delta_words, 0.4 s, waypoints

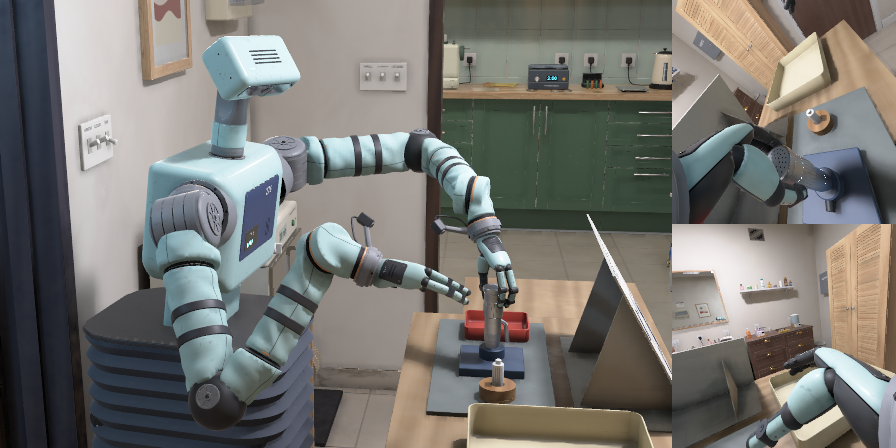R 168 493 1508, 72 54 45, 59 -13 -79, 81, tips 13 -10 103, 18 89 104, 3 90 105. L 290 585 1745, 0 100 1, -47 -1 88, 38, tips 12 -14 105, 18 -64 105, 3 -65 106. Camera 729, 0 24 97, 100 1 0

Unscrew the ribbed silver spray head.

R near 1 L right 1 tipnear 1 cw 40 open 1t500501500i500500500m500499500
